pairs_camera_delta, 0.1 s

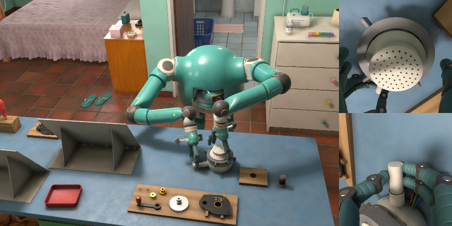R 125 235 1627, 15 99 -4, -9 5 99, 15, tips 0 -16 144, 12 16 146, -12 17 146. L 231 173 1601, 7 81 58, 44 50 -75, 126, tips 0 76 146, 12 -74 146, -12 -74 146. Base. Camera 1155, -6 -82 -57

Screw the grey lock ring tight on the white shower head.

R: position x=+0 y=+0 z=+0 grip=-15 thumb thumb_x=+0 thumb_y=+23 thumb_z=-11 index index_x=+0 index_y=-19 index_z=-8 middle middle_x=+0 middle_y=-20 middle_z=-9 | L: position x=+1 y=+11 z=+8 rotation rx=-0.7 ry=-9.0 rz=-6.3 thumb thumb_x=+0 thumb_y=+0 thumb_z=+0 index index_x=+0 index_y=+1 index_z=+0 middle middle_x=+0 middle_y=+0 middle_z=+0
